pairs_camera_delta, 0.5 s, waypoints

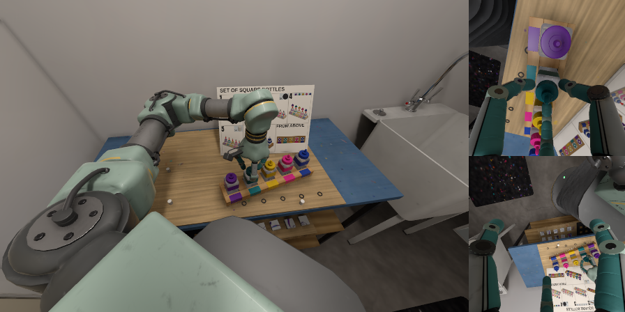R 328 80 89, 0 68 73, -84 -39 37, 142, tips 0 -82 147, 71 41 147, -71 41 147. L 60 49 550, 0 69 73, -87 -36 35, 44, tips 0 30 146, 26 -15 146, -26 -15 146. Base. Head 32 47. Camera 559, 0 -68 -73

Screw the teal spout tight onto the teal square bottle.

R: position x=+0 y=+0 z=+0 index index_x=+0 index_y=+0 index_z=+0 | L: position x=+0 y=+0 z=+0 rotation rx=+0.0 ry=-2.4 rz=-2.5 grip=-8 thumb thumb_x=+0 thumb_y=-4 thumb_z=+0 index index_x=-3 index_y=+2 index_z=+0 middle middle_x=+4 middle_y=+2 middle_z=+0 | base forward=+0 left=+0 turn_left=+0.0
